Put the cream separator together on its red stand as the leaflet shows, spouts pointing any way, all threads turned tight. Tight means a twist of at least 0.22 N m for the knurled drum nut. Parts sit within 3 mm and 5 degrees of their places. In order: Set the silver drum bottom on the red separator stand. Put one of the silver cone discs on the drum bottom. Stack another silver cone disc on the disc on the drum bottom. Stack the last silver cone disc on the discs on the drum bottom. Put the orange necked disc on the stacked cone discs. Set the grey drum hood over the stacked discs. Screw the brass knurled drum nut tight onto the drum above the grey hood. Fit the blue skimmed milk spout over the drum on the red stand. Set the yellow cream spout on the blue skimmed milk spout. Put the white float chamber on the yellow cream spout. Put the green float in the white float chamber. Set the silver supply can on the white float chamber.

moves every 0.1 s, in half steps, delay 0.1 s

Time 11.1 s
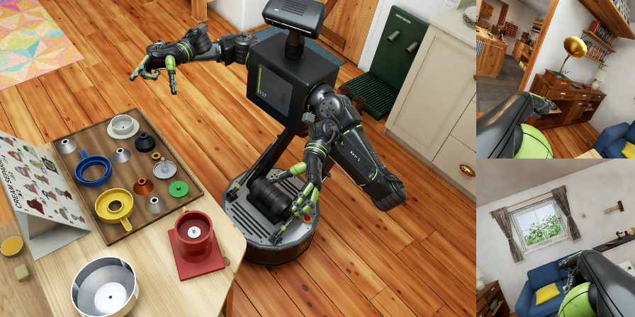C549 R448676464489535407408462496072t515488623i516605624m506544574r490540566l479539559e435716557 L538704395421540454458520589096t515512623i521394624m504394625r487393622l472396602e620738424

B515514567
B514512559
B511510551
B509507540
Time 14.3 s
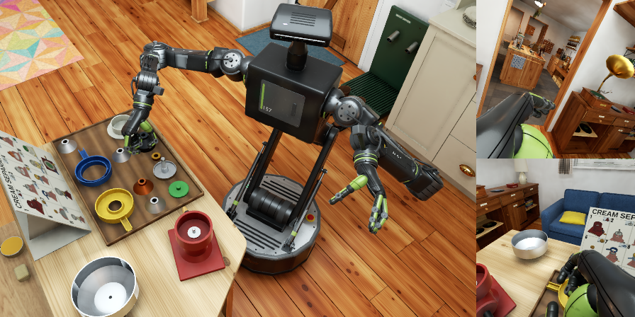C549 R434742464536581454425496434016t517526606i517569607m506544574r490540566l479539560e431722577 L576703384436540434436520574096t515512623i521394624m504394625r487393622l472396602e650738434

R517576571506498500500
R518576568506498500500
R517576566504498499500
R515578561504498499500
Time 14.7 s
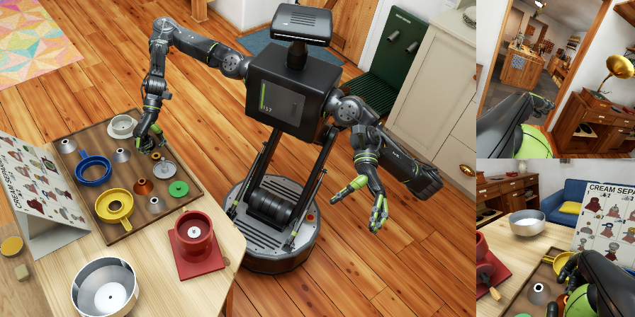C549 R437757477536583457426498433016t517526606i517569607m506544574r490540566l479539560e437710589 L577703384436540434436520574096t515512623i521394624m504394625r487393622l472396602e650738434

R511580551504498500500
R507570534
R505556518502500499500
R502530506
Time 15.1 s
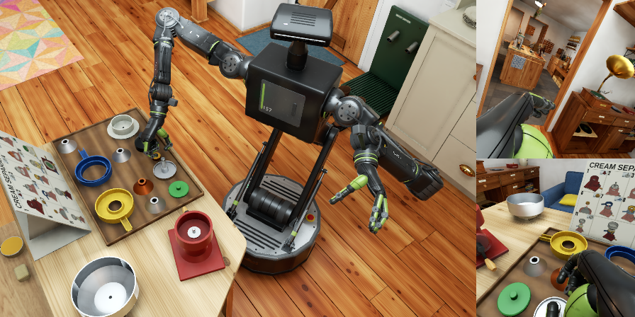C549 R439773487537584460427499432016t517526606i517569607m506544574r490540566l479539560e441703593 L577703384436540434436520574096t515512623i521394624m504394625r487393622l472396602e650738434

hold
hold
hold
hold
R500518500
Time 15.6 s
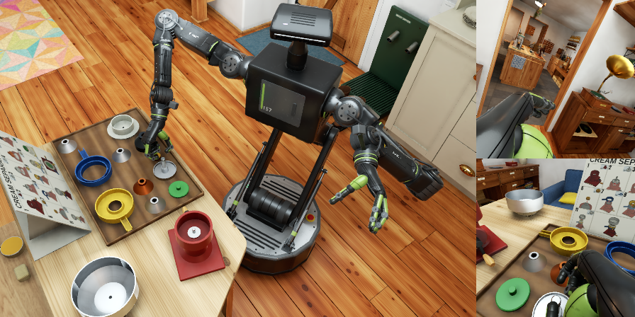C549 R440775487537584460427500432016t517526606i517569607m506544574r490540566l479539560e441704593 L577703384436540434436520574096t515512623i521394624m504394625r487393622l472396602e650738434

R501536502500498500500t500505500i500495500
R498534501
R498524501
R500512500t501502500i501495500
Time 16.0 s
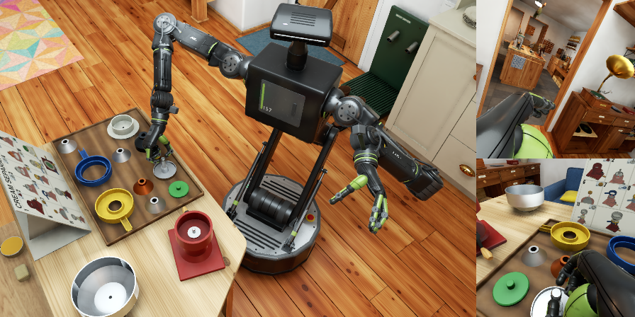C549 R439782488538584460427500431010t517530606i517565608m506544574r490540566l479539560e439707592 L576703384436540434436520574096t515512623i521394624m504394625r487393622l472396602e650738434

Ri501495500
Rt500501500
Rt500502500i500495500
Rt500503500i499500500
Rt500501500i500499500
